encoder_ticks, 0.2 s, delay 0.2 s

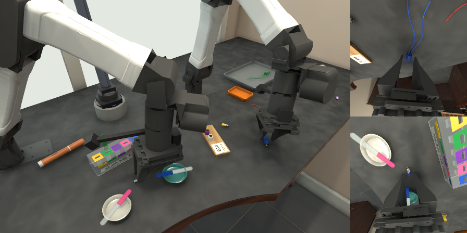R joints 51 34 84 67 93 -29, 306 -43 24, -1 -9 -100, -98 17 0, 23. L joints -4 12 114 44 79 -44, 381 319 23, 19 -18 -97, 66 75 -1, 28. Camera 623 -146 447, -66 43 -61, 54 84 0
2627,2434,3001,2808,3101,1718,23,2005,2181,3340,2553,2948,1548,28

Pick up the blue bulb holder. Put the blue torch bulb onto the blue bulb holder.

2627,2440,3019,2783,3101,1717,23,2005,2190,3355,2528,2949,1548,28
